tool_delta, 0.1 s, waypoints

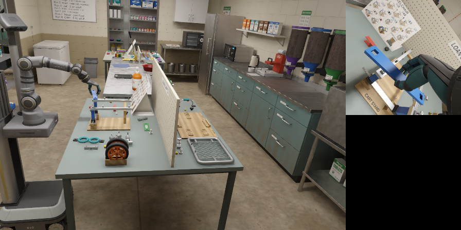R -533 601 1746, 1 100 1, 93 -1 36, 23, tips 12 21 104, 17 57 105, 3 57 105. Base. Camera 831, 3 38 92, 100 -8 0

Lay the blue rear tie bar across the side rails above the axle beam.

R454492506501499522485t501511497i500493498m500497499 B500500500
